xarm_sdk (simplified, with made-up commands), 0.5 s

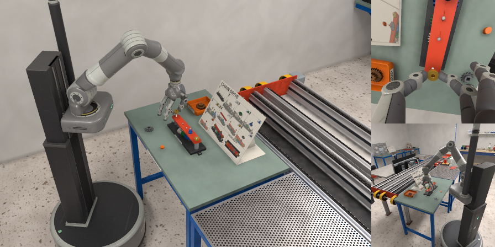R 495 258 121, 0 0 -100, -76 -65 0, 22, tips 0 -24 175, 30 94 176, 0 21 178, -30 95 176. Base. Camera 704 -1501 1352, -7 80 -60, 100 9 0
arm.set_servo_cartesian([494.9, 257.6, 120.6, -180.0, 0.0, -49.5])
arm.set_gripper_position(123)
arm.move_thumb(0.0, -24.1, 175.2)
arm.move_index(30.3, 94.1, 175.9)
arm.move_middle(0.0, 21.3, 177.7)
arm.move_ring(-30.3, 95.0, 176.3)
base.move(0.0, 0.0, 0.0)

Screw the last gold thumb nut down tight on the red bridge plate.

arm.set_servo_cartesian([494.8, 258.2, 115.1, -181.0, -0.5, -49.0])
arm.set_gripper_position(41)
arm.move_thumb(0.0, -11.5, 170.1)
arm.move_middle(0.0, -0.4, 168.6)
arm.move_ring(-30.3, 94.9, 176.3)
